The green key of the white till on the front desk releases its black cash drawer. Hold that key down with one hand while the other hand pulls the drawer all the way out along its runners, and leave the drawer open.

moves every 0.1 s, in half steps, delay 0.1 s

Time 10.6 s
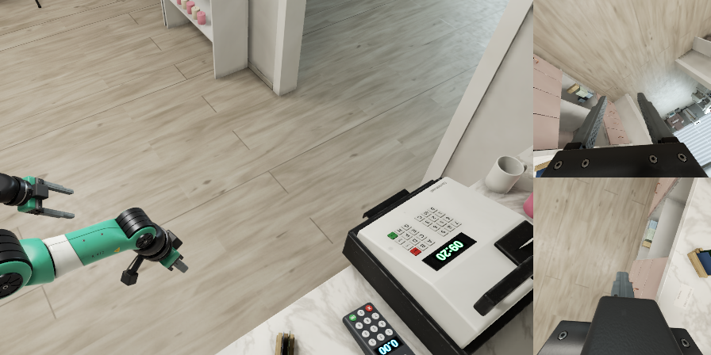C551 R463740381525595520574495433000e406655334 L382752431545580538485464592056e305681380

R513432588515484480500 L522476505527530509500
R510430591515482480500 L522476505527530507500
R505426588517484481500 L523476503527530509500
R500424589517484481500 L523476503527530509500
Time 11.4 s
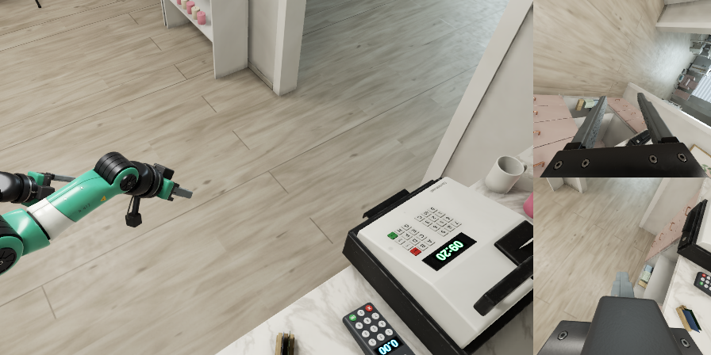C551 R464712415540580545584487448000e400654341 L391743433553571547524435572056e305681380

R478412580518484482500 L524472499528528510500
R472412577518484483500 L526470500528528510500
R469410576518484483500 L525470497528528510500
R463408573518484483500 L525472497528526510500
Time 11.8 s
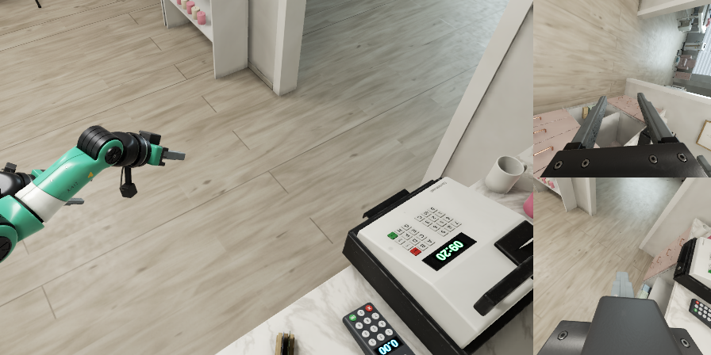C551 R460696430544569557588482455000e397653345 L395738433557566550540425553056e306681380

R463418563517486485500 L521474496527524509500
R469434548514488488500 L517480496521518507500
R481458529508492490500 L510486498514512504500
R492480514
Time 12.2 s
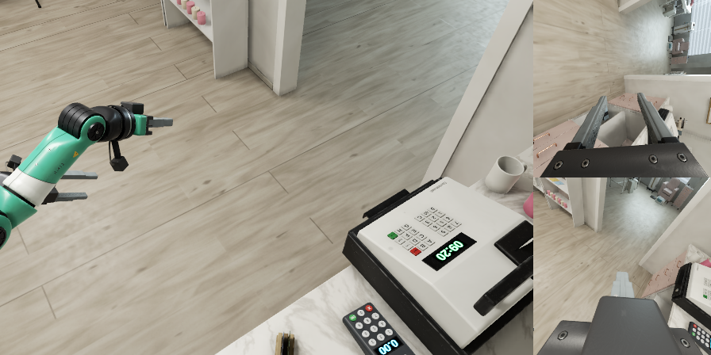C551 R453681440544560567589478461000e394652348 L399733432561561551551421534056e306681380

hold
R500500500502500501500 L500500500
R500500500
hold
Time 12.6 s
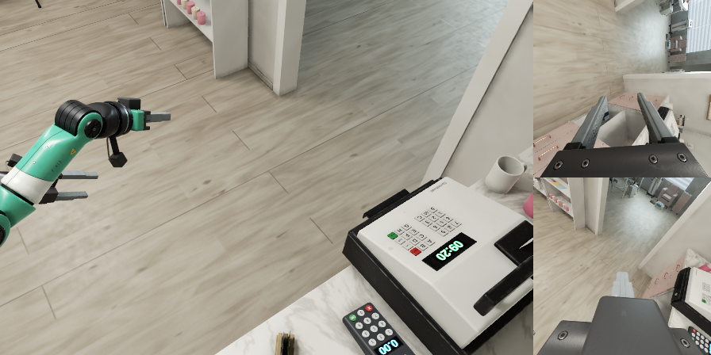C551 R453680441544558568589477462000e393652348 L399733432561560551551420532056e306681380

B501501499
B503504495
B507509490
B510514485
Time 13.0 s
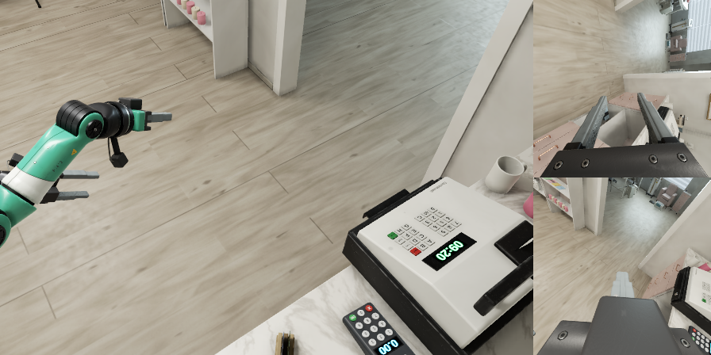C551 R454680442545558568589478461000e394652349 L400733433562560551551420532056e306681381

B514519480
B517523475
B520526471
B523530466
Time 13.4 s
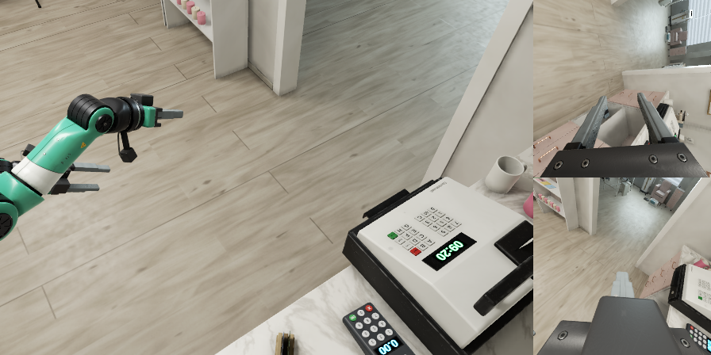C551 R461680444549558565586478455000e394652354 L407733439565560547553420528056e309681392

B527534462
B530538458
B532541454
B534544451
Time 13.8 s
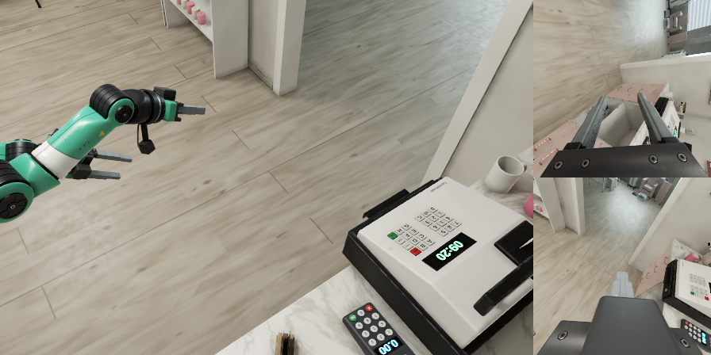C551 R474680448556558559581478445000e397652366 L420733449570560539556420522056e317681412

B537547448
B540549444
B542551441
B543553440
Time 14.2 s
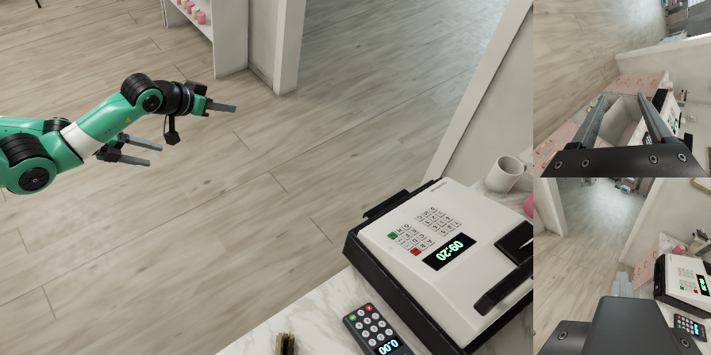C551 R492680450565558549571478433000e403652380 L439733459575560527559420513056e331681439

B544555438
B546556436
B547557435
B548558434
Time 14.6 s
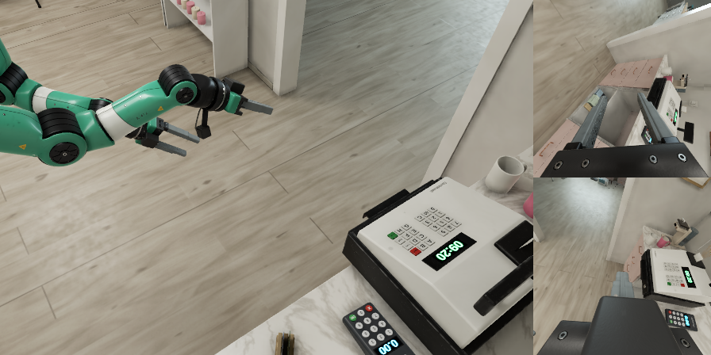C551 R514680448573558536557478421000e413652397 L463733468579560513560420501056e353681468

B548558433
B548558433
B547558434
B546558435
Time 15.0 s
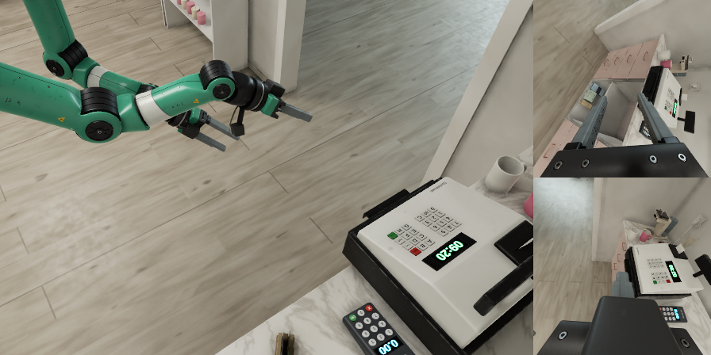C551 R536680442579558521540478411000e428652412 L490733471580560497560420489056e383681493

B546557436
B545555437
B544553439
B542552441
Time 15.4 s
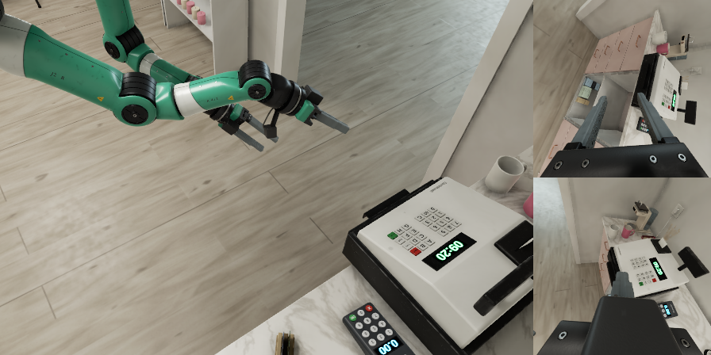C551 R558680431581558504521478405000e448652426 L520733470577560480556420477056e423681516

B540550444
B538547447
B535544450
B533541453
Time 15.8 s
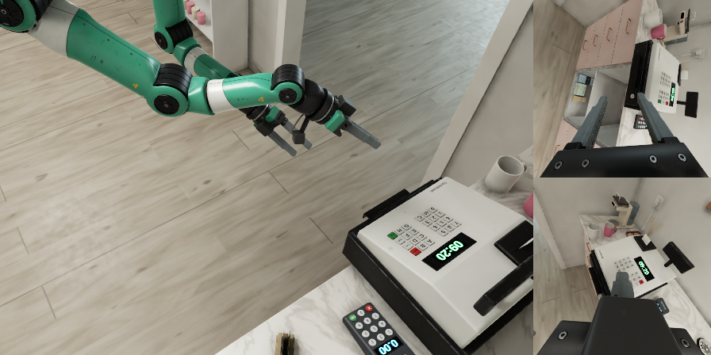C551 R572680422581558492507478403000e460652431 L539733465574560469552420469056e446681523

B530538457
B527535461
B524532465
B521528470
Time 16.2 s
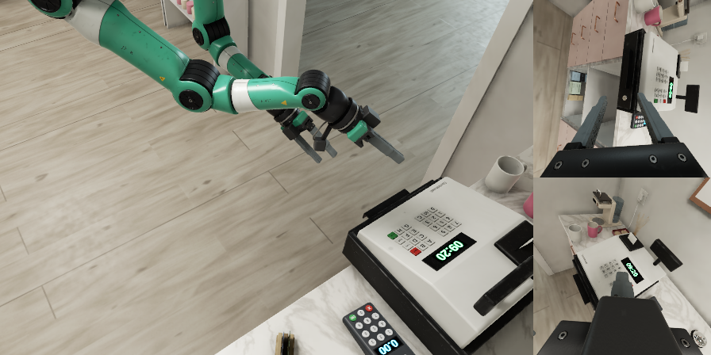C551 R583680410579558481493478403000e475652435 L556733458569560459547420462056e476681529

B518523474
B514519479
B511515484
B507510489
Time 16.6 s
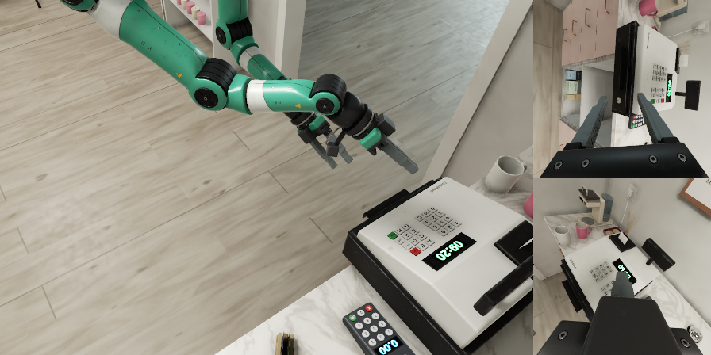C551 R588680405578558476487478403000e482652437 L564733454566560455545420459056e489681530

B504505494
hold
hold
hold
